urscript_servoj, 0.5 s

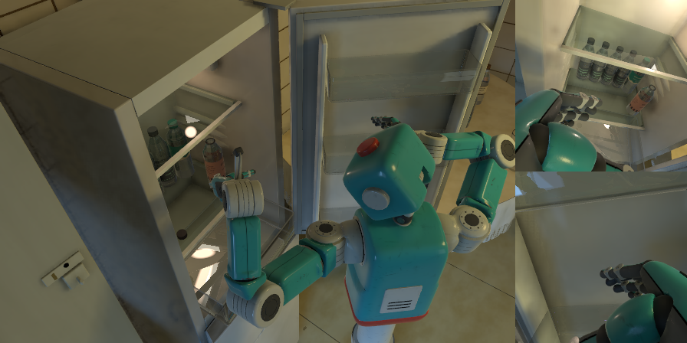R joints 103 42 -55 140 -122 90 -42, 285 -12 1492, 42 79 -44, 90 -40 14, 63, tips 10 -8 81, 14 69 82, 3 70 83, -8 70 80, -19 69 68. L joints 80 134 -8 104 121 -98 102, 99 330 1566, 81 -40 -43, -28 -90 33, 63, tips 10 8 81, 14 -69 82, 3 -70 83, -8 -70 80, -19 -69 68. Torso joints 648. Camera -506 291 2143, 73 -1 -69, -8 -99 -7
servoj([1.8019, 0.7298, -0.9606, 2.4475, -2.1363, 1.5665, -0.7357]) # right
rq_move(0) # right
set_thumb([0.010, -0.008, 0.081]) # right
set_index([0.014, 0.069, 0.082]) # right
set_middle([0.003, 0.070, 0.083]) # right
set_ring([-0.008, 0.070, 0.080]) # right
set_little([-0.019, 0.069, 0.068]) # right
servoj([1.3925, 2.3357, -0.1414, 1.8220, 2.1142, -1.7132, 1.7717]) # left
rq_move(0) # left
set_thumb([0.010, 0.008, 0.081]) # left
set_index([0.014, -0.069, 0.082]) # left
set_middle([0.003, -0.070, 0.083]) # left
set_ring([-0.008, -0.070, 0.080]) # left
set_little([-0.019, -0.069, 0.068]) # left
set_torso([0.648])

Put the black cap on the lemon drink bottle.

servoj([1.8461, 0.7125, -0.9409, 2.3951, -2.0880, 1.5739, -0.7625]) # right
servoj([1.3822, 2.3270, -0.1253, 1.8102, 2.1098, -1.7239, 1.7743]) # left
set_torso([0.636])
